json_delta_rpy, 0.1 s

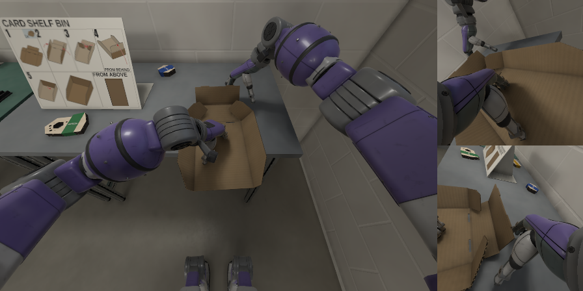R 652 -81 917, -23 -4 -97, 58 79 -17, 96, tips 16 -12 123, 21 101 125, 4 107 125, -12 107 122. L 438 12 875, 3 -1 -100, -85 53 -3, 96, tips 15 13 122, 21 -106 124, 4 -107 125, -12 -107 122. Base. Head 0 55. Camera 165 0 1276, 58 0 -82, 0 -100 0

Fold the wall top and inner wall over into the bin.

{"right": {"position": {"x": 4.8, "y": 0.9, "z": -2.0}, "rotation": {"roll": 0.2, "pitch": -0.9, "yaw": -3.6}}, "left": {"position": {"x": 0.2, "y": 0.0, "z": 18.1}}}
